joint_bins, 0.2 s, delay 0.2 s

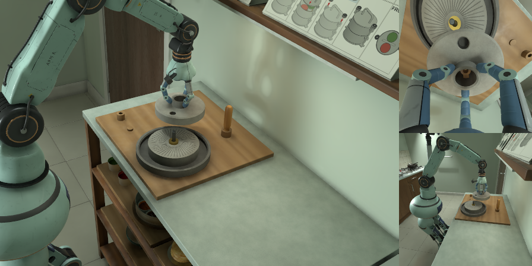R joints 2 22 94 1 57 -90, 502 -12 1028, 0 0 -100, 3 100 0, 50, tips 0 -31 146, 28 15 146, -32 18 146. Torso joints 283. Base. Camera -262 -1056 1803, 52 63 -57, 80 -60 6

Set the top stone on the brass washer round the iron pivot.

139 117 142 130 126 58 64 128 128 128 128 128 128 128 128 128 128 128 128 128
